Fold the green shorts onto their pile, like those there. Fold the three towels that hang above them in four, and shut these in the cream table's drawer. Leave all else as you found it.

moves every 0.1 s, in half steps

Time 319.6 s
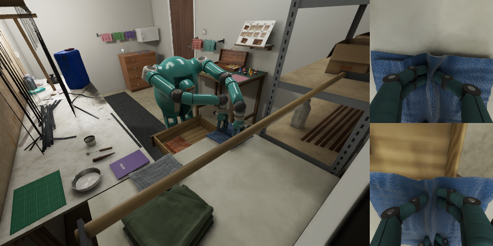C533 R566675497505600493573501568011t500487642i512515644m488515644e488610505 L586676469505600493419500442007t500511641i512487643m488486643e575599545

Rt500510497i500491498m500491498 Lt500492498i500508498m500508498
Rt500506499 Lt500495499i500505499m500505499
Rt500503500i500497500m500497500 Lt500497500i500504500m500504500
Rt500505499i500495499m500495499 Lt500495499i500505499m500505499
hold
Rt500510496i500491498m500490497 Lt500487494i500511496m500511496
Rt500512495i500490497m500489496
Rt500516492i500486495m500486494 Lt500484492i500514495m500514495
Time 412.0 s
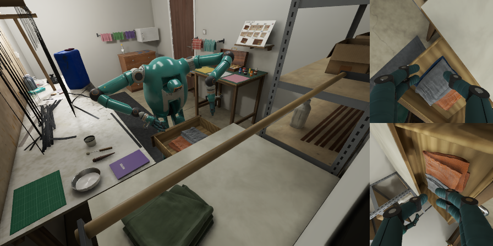C533 R460670502584551483465576554014t500485645i512515646m488516646e344608521 L550653524509599488487489401045t500532646i512470647m488470647e586570588

hold
R492502509493496493500t500501500i500499500 L502496504500496500500
R484504518485492486500t500501500i500499500 L505494507499490501500
R480504522481492485500t500504498i500497499m500497499 L505492510499488501500
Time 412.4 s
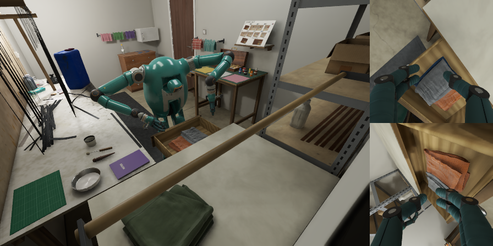C533 R459670503587546483467581549016t500483646i512516647m488517647e342611527 L550653524509599488490489401045t500532646i512470647m488470647e586570589

R481504521481492485500t500502500i500498500m500497500 L503492508499488501500
R483506522481496488500t500505499i500496499m500496499 L505492507499486501500
R486506525483502489500t500501501i500498501m500498501 L505492507499486501500
R486504530484508491500t500503499i500497499m500497499 L506490508499488501500
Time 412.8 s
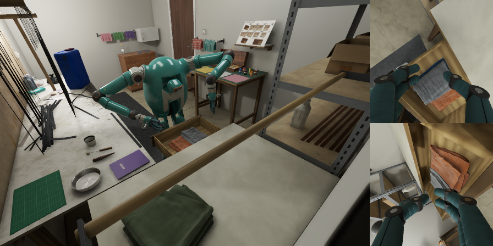C533 R455671508592535480474589537009t500487645i512513646m488513646e337619540 L551651526509599488500488401045t500532646i512470647m488470647e587569591

R486504533484510494500t500508497i500493498m500493498 L506490508499488501500
R486504536486512495500t500501500i500498500m500499500 L505490510499488501500
R485506537486512495500t500504499i500497499m500497499 L506490508499488501500
R486506539484512494500t500498501i500501501m500501501 L506490508497486500500
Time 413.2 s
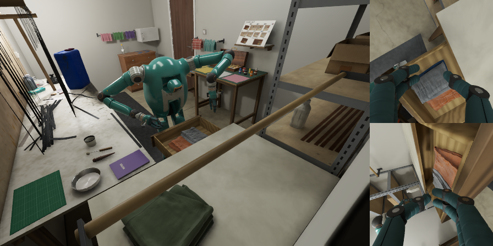C533 R452671515591528468481594528002t500491644i512509646m488510646e335627561 L553649528509599488509487401045t500532646i512470647m488470647e588568594

R489504539484512494500t500504499i500497499m500497499 L506492508497486500500
R492506536484512494500t500499501i500501501m500501501 L503492508499488501500
R493506531484512494500t500504499i500496499m500496499 L505494507499488501500
R494508527484512494500t500501502i500498501m500498501 L503496506499488501500
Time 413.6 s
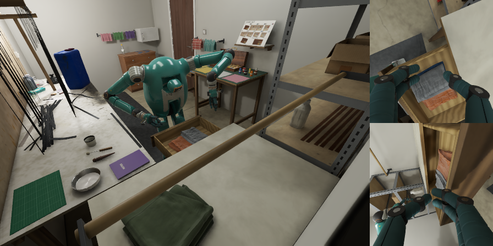C533 R450672522588519457488598518000t500492644i512508646m488509646e337633581 L554647529509599487519485403045t500532646i512470647m488470647e589567596

R497510524486510495500i500497501m500497501 L500496506499488501500
R498514517491508498500t500501502i500497501m500498501 L499498504499488501500
R498520511500504500500t500501500i500499500m500499500 L500498503499486501500
R499530510504502501500t500509496i500493497m500493497 L499500501499486501500e497492500
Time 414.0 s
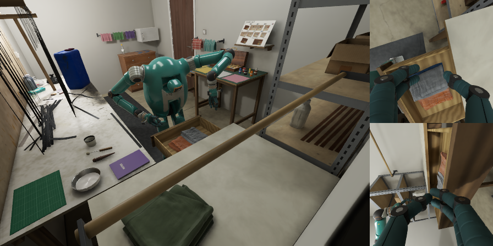C533 R449675526586514450491599512000t500494646i512505647m488506646e341635590 L554646530510599487528484405045t500532646i512470647m488470647e589567597

R499542507503502503500t500518490i500487493m500487493e505510494 L497500503499488501500
R499548507503502503500t500523486i500482491m500482491e508514488 L497500503499488501500
R499552507503502503500t500515491i500488494m500488494e507514487 L499502504499488501500
R502548504503502503500t500508496i500493497m500494498e508516485 L499496501499488501500
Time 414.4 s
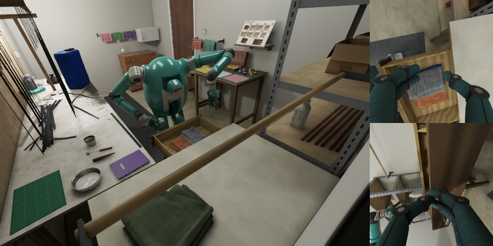C533 R449685527585516449490598514000t500499643i512502645m488503645e343638589 L553646531510599486537484409045t500532646i512470647m488470647e589566597

R500548506t500500499i500499499m500499500e509516487 L497502503499488501500
R500538503503502503500t500498501i500501501m500502501e507512493 L497500503499486501500
R503530503t500499500e508512494 L497500503499486501500
R507522498e508512488 L497498503499488501500
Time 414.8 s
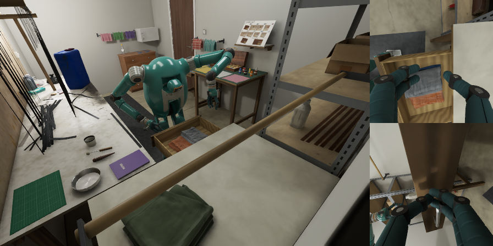C533 R449693528583519448488598516000t500496644i512504646m488504646e345641586 L553646532510599487546483413045t500532646i512470647m488470647e589566597

R508522497e509514487 L497500503499488501500
R511518494e509514487 L500500503499488501500
R512516492e509514484 L500500503499488501500
R511512494e507510487 L497502503499490501500
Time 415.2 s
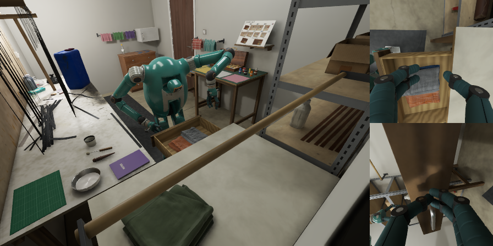C533 R451698527583519448488598517000t500496644i512504646m488505646e347644583 L552647532510599487554483417045t500532646i512470647m488470647e589566598

R510508493e505508488 L499500501499492501500
R508502494e504506490 L499498501497494500500
R503506500e502504491
hold
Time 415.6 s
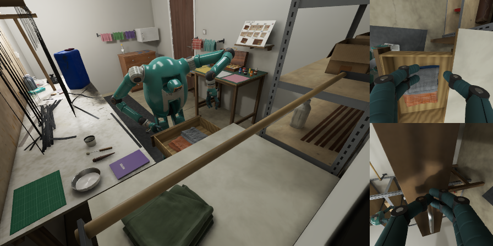C533 R453699526583519448488598517000t500496644i512504646m488505646e347645581 L552647533510598486558483420045t500532646i512470647m488470647e589566598

Rm500499500
R501498499
hold
hold
hold
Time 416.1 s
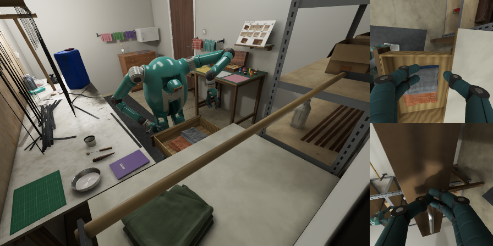C533 R453699526583519448488598517000t500496644i512504646m488504646e347646581 L552647533510598486558482420045t500532646i512470647m488470647e589566598

R503500494
R507500490
R515500478e508510480
R523500469t500501500e513516474
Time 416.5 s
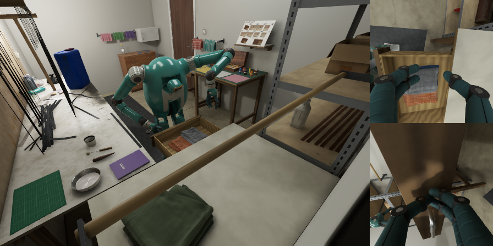C533 R455699523583519448488598517000t500496644i512504646m488504646e348647579 L552646533510598486558482420045t500532646i512470647m488470647e589566598

R529500459t500502500i500499500
R539500446t500501500
R543498439
R543498439t500501499
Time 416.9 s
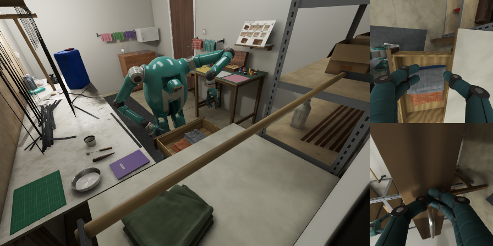C533 R462699513584519449488598517000t500496645i512503645m488504646e353652574 L552646533510598486558482420045t500532646i512470647m488470647e589566598

R541498440
R538498440
R538498440i500501500
R537498442
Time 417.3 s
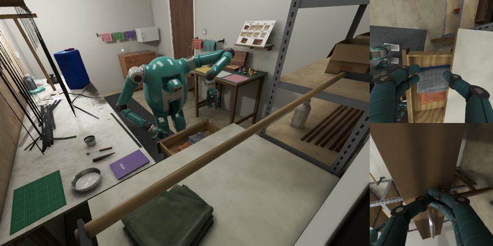C533 R470699503584519449488598517000t500496644i512503645m488504646e360657567 L552646533510598486558482420045t500532646i512470647m488470647e589566598

R536498446
R535498448
R535498448i500500501
R533498446
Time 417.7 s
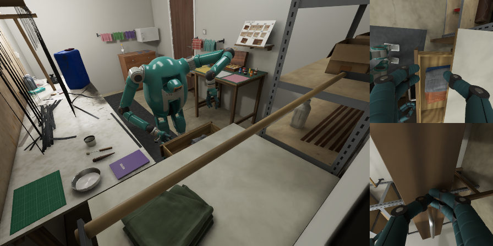C533 R477699494584519449488598517000t500496644i512504645m488504646e367660560 L552646533510598486558482420045t500532646i512470647m488470647e589566598

R532498448500502500500
R532498450
R529498453
R529498453
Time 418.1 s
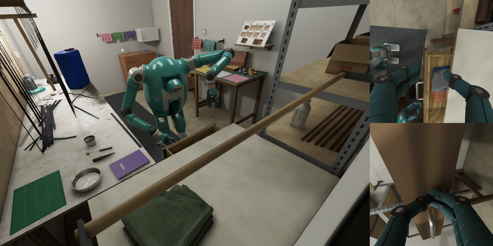C533 R483699485583520449488598517000t500496644i512504645m488504646e373663554 L552646533510598486558482420045t500532646i512470647m488470647e589566598

R528500455
R528498458
R525498458
R524498459
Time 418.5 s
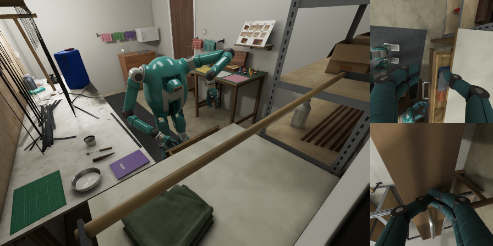C533 R488699478584520449488598517000t500496644i512503645m488504646e379663547 L552646533510598486558482420045t500532646i512470647m488470647e589566598

R524498459
R524498462
R522498464
R521498465
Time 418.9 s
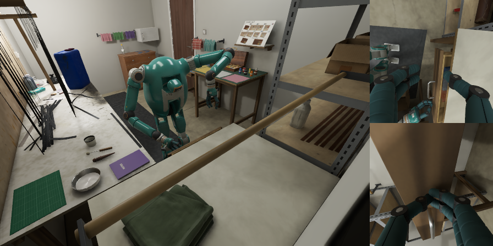C533 R492699472584520449488598517000t500496644i512504645m488504646e383662540 L552646533510598486558482420045t500532646i512470647m488470647e589566598

R520498467i500501501
R518498468
R517498470
R517498470
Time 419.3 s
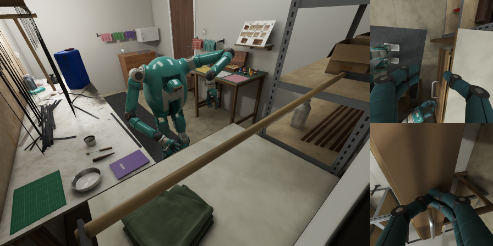C533 R496699467584520449488598517000t500496644i512504645m488504646e387661535 L552646533510598486558482420045t500532646i512470647m488470647e589566598

R516498471
R514498472
R513498474
R512498475
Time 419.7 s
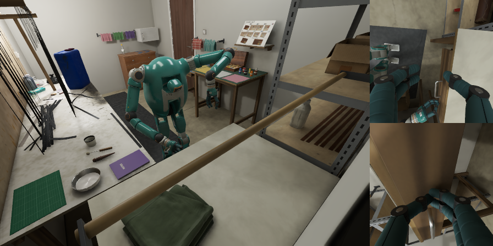C533 R499699463584520449488598517000t500496644i512504645m488504646e391660530 L552647533510598486558482420045t500532646i512470647m488470647e589566598

R512498478
R512498478
R510498480
R510498480e514496488
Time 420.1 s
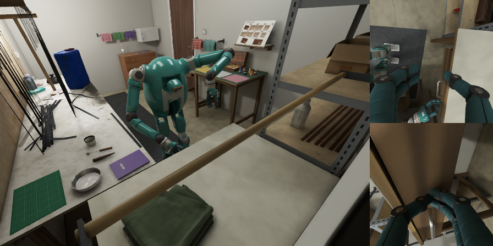C533 R501699460584520449488598517000t500496644i512504645m488504646e393659527 L552647533510598486558482420045t500532646i512470647m488470647e589566598

R508498483i500500501
R505498486
hold
R504498490
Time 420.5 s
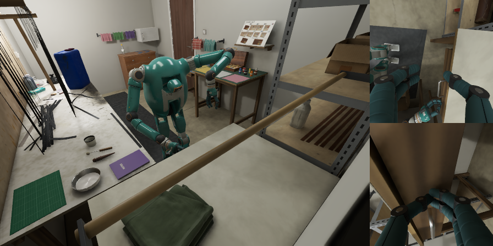C533 R501699459584520449487598517000t500496644i512504645m488504646e394659527 L552646533510598486558482420045t500532646i512470647m488470647e589566598

hold
hold
hold
R504498490
R505498488
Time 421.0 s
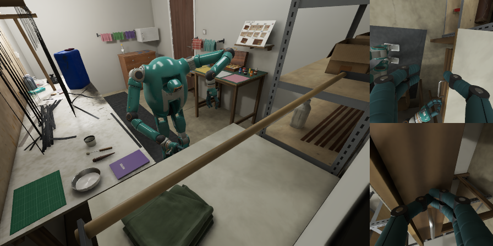C533 R502699459583520449487598517000t500496644i512504645m488504646e395658526 L552646533510598486558482420045t500532646i512470647m488470647e589566598

R507498487
R507498487
R507498487
R506496484
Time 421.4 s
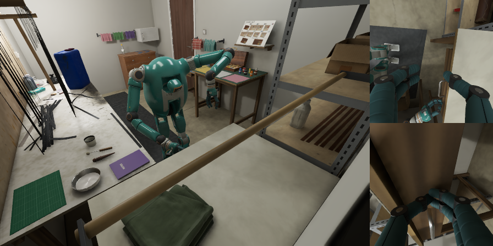C533 R502700458583520449487598518000t500495644i512503644m488504646e395658525 L552646533510598486558482420045t500532646i512470647m488470647e589566598

hold
Rt500501500
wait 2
R504496490
R500496494
R493496502t500498500i500503502m500501500
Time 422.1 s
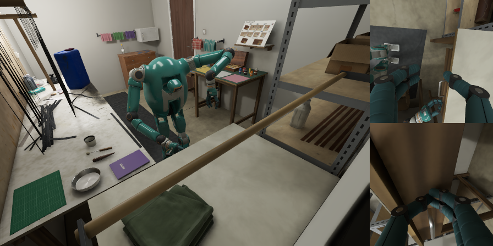C533 R502699458583520449488598517000t500495645i512504645m488504646e395658526 L552646533510598486558482420045t500532646i512470647m488470647e589566598

R485498513t500495500i500505501m500504500
R476502532t500492501i500507501m500506501
R468500541
R464496543t500494501i500506501m500506501
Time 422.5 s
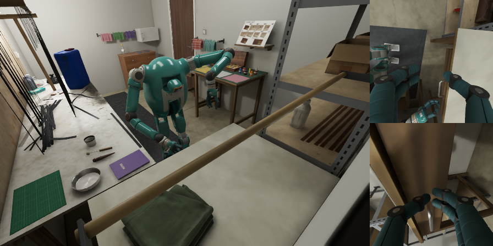C533 R497699464583520448488598517003t500489645i512510647m488509647e390660532 L552647533510598486558483420045t500532646i512470647m488470647e589566598

R464494543t500495500i500504500m500505500
R459492544t500494500i500506500m500506500
R457486544t500497500i500503500m500504500
R452480543t500495500i500506500m500507500
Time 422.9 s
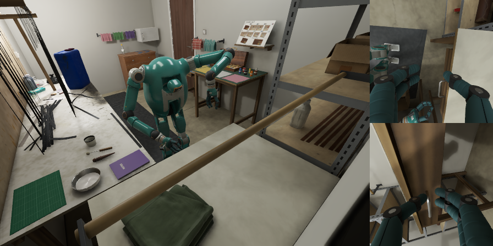C533 R488697473583520448488598517015t500483646i512516647m488515647e380662543 L552647533510598486558482420045t500532646i512470647m488470647e589566598

R452474540t500497500i500504500m500504500
R456472539t500493500i500507500m500507500
R459470536t500497500i500503500m500503500
R460470534t500494500i500506500m500507500
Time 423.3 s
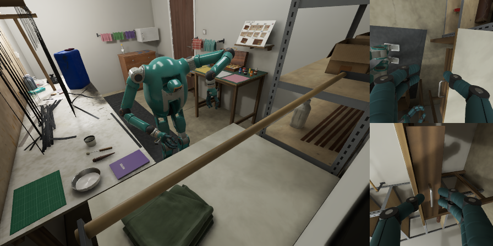C533 R479691482583520448488598517027t500477646i512521647m488521647e370661554 L552647533510598486558482420045t500532646i512470647m488470647e589566598

R463470531t500497500i500503500m500504500
R467470530t500494500i500506500m500506500
R470468527t500497500i500503500m500503500
R475472521t500494500i500506500m500506500
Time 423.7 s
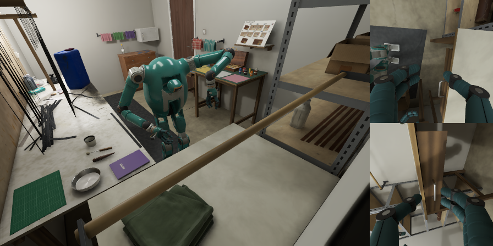C533 R471685488583520448488598517037t500472646i512526647m488526647e363659562 L552647533510598486558482420045t500532646i512470647m488470647e589566598

R481476515t500497500i500503500m500503500
R488484510t500494500i500506500m500506500
R493490507t500496500
hold
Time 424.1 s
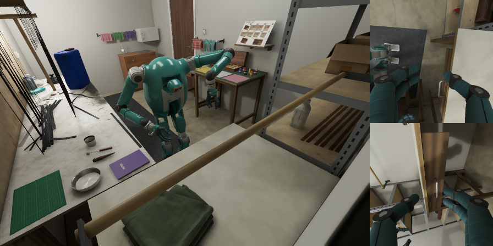C533 R468681491583519448488598517047t500467646i512532647m488532647e360657566 L552647533510598486558482420045t500532646i512470647m488470647e589566598

hold
hold
hold
hold
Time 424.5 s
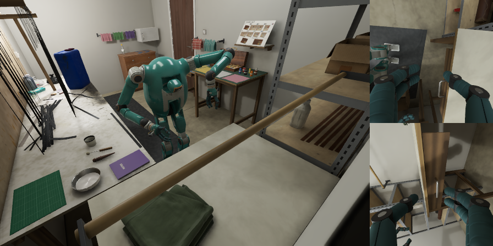C533 R468681491583519448488598517050t500466646i512533647m488533647e360657566 L552647533510598486558482420045t500532646i512470647m488470647e589566598

hold
hold
hold
hold
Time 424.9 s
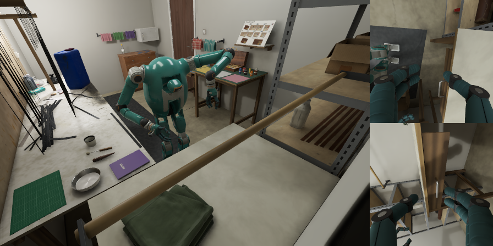C533 R468681491583519448488598517050t500466646i512533647m488533647e360657566 L552647533510598486558482420045t500532646i512470647m488470647e589566598

done
